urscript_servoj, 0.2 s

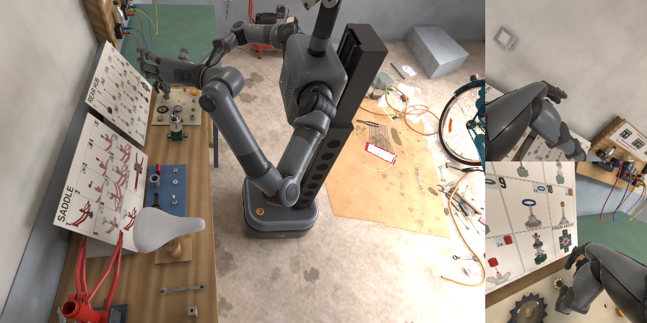R joints 51 57 -68 96 33 -71 122, 677 -243 836, 23 24 -94, 58 -81 -6, 20, tips 17 21 108, 26 71 109, 6 44 75, -13 40 67. L joints 32 59 14 115 -105 57 -95, 548 169 1321, 39 -91 -16, -92 -38 -8, 96, tips 17 13 122, 29 -106 123, 6 -107 125, -18 -107 121. Torso joints 618. Base. Camera 404 876 1754, -9 -60 -79, -100 6 7
servoj([0.8930, 0.9891, -1.1861, 1.6680, 0.5714, -1.2447, 2.1380]) # right
rq_move(202) # right
set_thumb([0.017, 0.021, 0.108]) # right
set_index([0.026, 0.071, 0.109]) # right
set_middle([0.006, 0.044, 0.075]) # right
set_ring([-0.013, 0.040, 0.067]) # right
servoj([0.5560, 1.0274, 0.2528, 2.0010, -1.8294, 0.9863, -1.6625]) # left
rq_move(0) # left
set_thumb([0.017, 0.013, 0.122]) # left
set_index([0.029, -0.106, 0.123]) # left
set_middle([0.006, -0.107, 0.125]) # left
set_ring([-0.018, -0.107, 0.121]) # left
set_torso([0.618])
set_base([0.000, 0.000, 0.0000])

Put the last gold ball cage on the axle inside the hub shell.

servoj([0.8832, 0.9661, -1.1972, 1.6423, 0.5449, -1.2318, 2.1490]) # right
rq_move(203) # right
set_base([0.000, 0.000, -0.0002])
